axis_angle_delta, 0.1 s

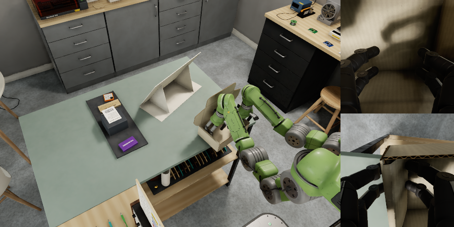R 592 -80 891, 0 -1 -100, -12 99 -1, 24, tips 18 -20 145, 18 19 145, -18 20 145, -18 -19 145. L 631 83 903, 13 1 -99, -6 100 0, 58, tips 18 39 147, 18 -36 148, -18 -40 147, -18 40 147. Base. Camera -27 791 2075, 57 -35 -75, -51 -86 1

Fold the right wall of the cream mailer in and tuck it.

right position: -0.1 -0.3 -0.5; gripper: 0.8; thumb: 0.0 0.7 -0.1; index: 0.0 -1.0 -0.3; middle: 0.0 -1.0 -0.3; ring: 0.0 1.0 -0.3
left position: 0.0 -0.3 3.1; rotation: -0.95 0.31 0.01 0.8; gripper: 5.0; thumb: 0.0 -0.5 -0.1; index: 0.0 0.6 -0.1; middle: 0.0 0.5 0.0; ring: 0.0 -0.5 0.0
base: 0.0 0.0 0.0
